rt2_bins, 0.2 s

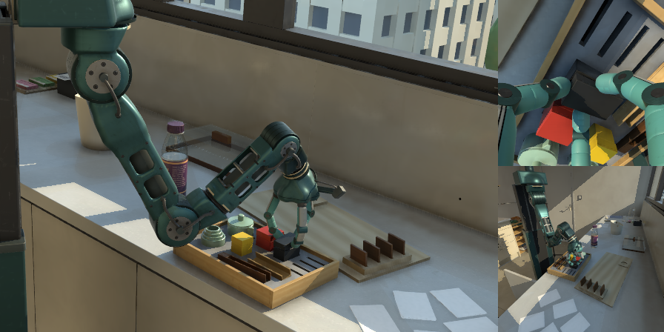R 502 20 945, -2 -1 -100, -89 -45 2, 30, tips 0 -20 150, 22 13 151, -21 12 151. Base. Camera -145 -1353 1663, 34 87 -35, 94 -34 7

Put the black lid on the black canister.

0 128 128 126 128 128 128 228 128 128 128 128 128 128 128 128 128 128 128 128
